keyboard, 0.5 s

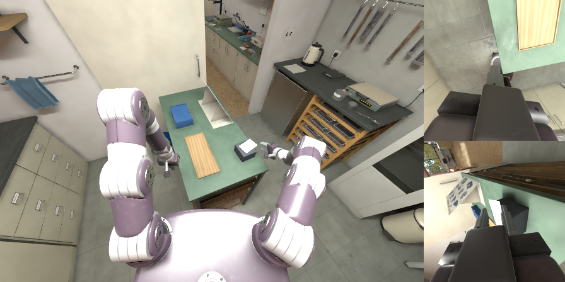R 345 806 592, -38 52 77, 24 86 -46, 30. L -207 708 379, 1 99 11, 100 0 -3, 0. Base. Head 0 52. Camera 1794, 0 79 62, 100 0 0

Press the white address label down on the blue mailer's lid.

R> a11 f25 w14 i10 j5
